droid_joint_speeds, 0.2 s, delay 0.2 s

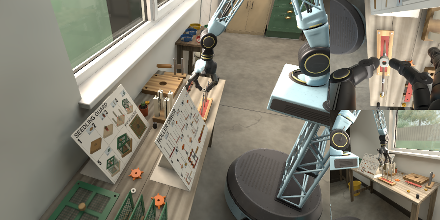R joints -9 23 9 130 -8 27 12, 519 142 213, 0 0 -100, 98 22 0, 18, tips 0 -23 176, 30 94 176, 0 18 178, -30 95 176. Torso joints 519. Camera 125 1133 877, 44 -66 -61, -84 -54 -3

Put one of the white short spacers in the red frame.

[-0.03, 0.08, -0.03, 0.01, -0.03, -0.09, 0.03, 0.98, 0.000, 0.000, 0.000, 0.000, 0.000, 0.000, 0.000, 0.000, 0.000, 0.000, 0.000, 0.000, 0.000]
